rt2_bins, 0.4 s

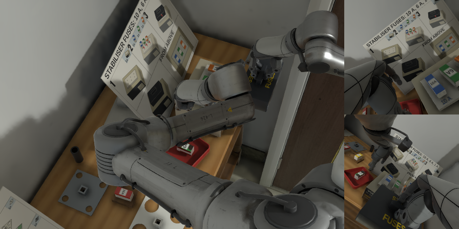R 468 -238 1011, 2 2 -100, 93 37 2, 7, tips 17 39 134, 25 62 136, 7 63 134, -10 64 131. L 553 -50 962, 1 -2 -100, -93 -37 0, 43, tips 12 -10 134, 16 -91 136, 7 -47 80, -11 -44 71. Camera 60 445 2019, 41 -35 -84, -70 -71 -5

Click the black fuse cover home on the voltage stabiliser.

0 189 166 134 130 128 129 255 128 128 128 128 128 128 128 128 128 128 126 128 109 186 118 129 129 126 150 128 128 128 128 128 128 128 128 128 128 128 128
